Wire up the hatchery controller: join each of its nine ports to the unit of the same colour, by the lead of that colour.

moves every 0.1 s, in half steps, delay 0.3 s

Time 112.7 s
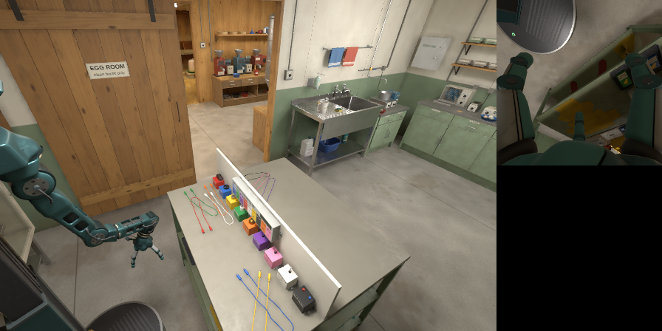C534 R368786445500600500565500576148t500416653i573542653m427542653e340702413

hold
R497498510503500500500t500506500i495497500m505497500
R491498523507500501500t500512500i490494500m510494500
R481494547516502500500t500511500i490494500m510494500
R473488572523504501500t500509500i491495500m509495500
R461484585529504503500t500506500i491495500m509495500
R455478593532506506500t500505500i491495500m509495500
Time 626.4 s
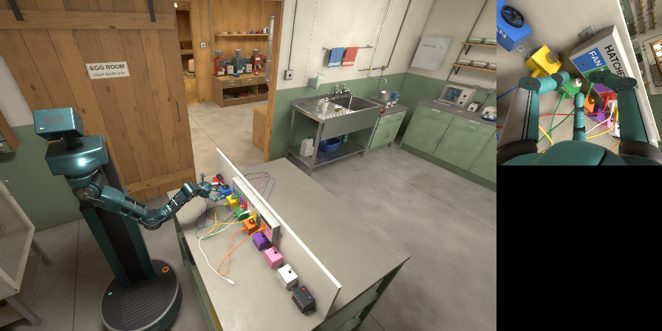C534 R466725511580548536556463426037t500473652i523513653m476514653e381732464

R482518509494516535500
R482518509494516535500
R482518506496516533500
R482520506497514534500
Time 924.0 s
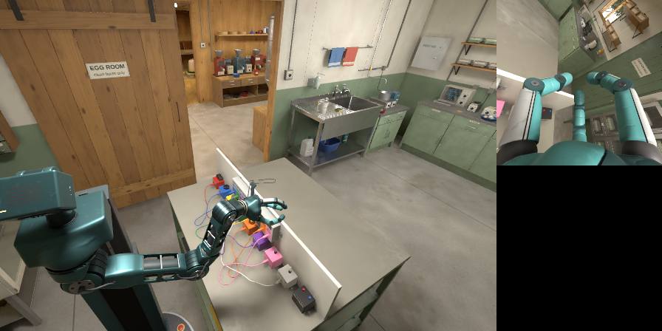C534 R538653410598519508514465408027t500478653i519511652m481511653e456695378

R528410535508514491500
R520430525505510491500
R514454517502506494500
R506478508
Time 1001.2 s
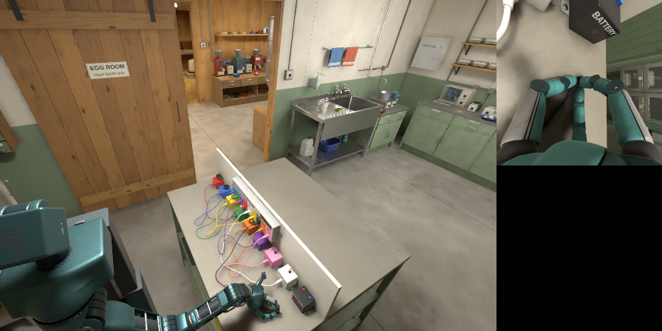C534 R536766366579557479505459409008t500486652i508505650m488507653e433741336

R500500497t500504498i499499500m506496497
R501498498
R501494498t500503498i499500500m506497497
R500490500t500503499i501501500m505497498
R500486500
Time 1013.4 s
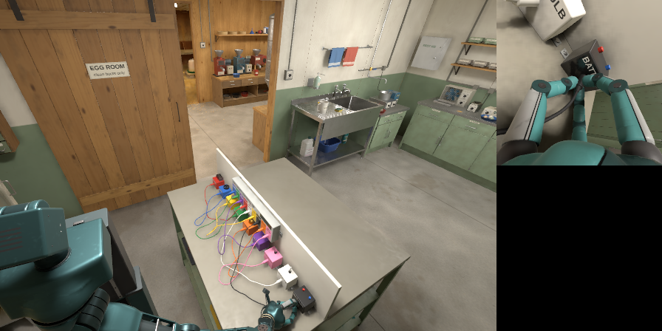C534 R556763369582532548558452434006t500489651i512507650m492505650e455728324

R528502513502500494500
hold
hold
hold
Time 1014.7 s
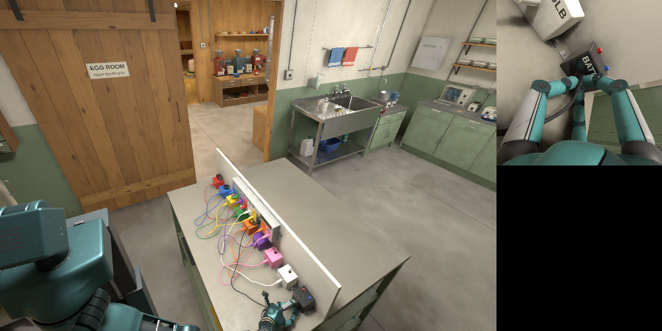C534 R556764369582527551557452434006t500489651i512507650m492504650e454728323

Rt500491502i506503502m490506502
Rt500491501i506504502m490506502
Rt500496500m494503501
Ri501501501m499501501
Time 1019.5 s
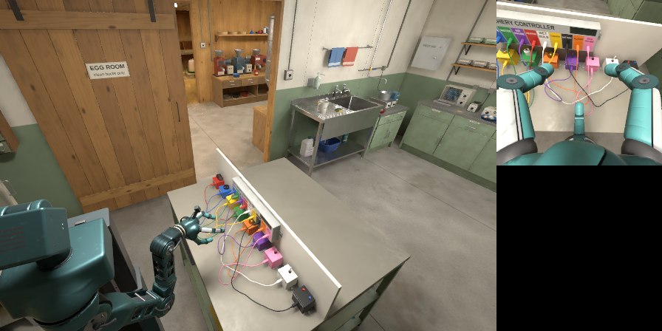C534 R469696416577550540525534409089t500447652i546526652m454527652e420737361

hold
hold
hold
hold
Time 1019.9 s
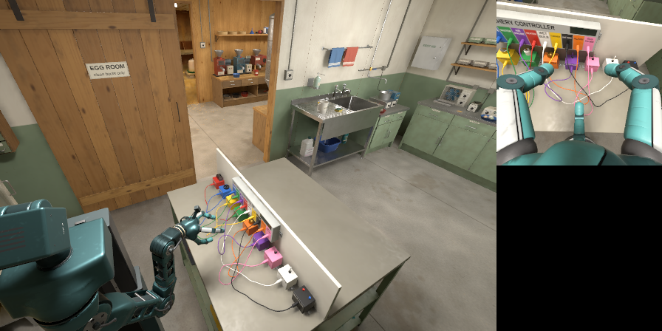C534 R469696415577550540525534409089t500447652i546526652m454527652e420737361

hold
hold
hold
hold
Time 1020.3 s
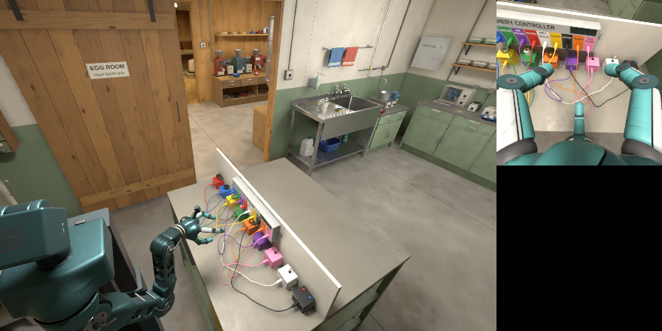C534 R469696416577550540525534409089t500447652i546526652m454527652e420737361

done
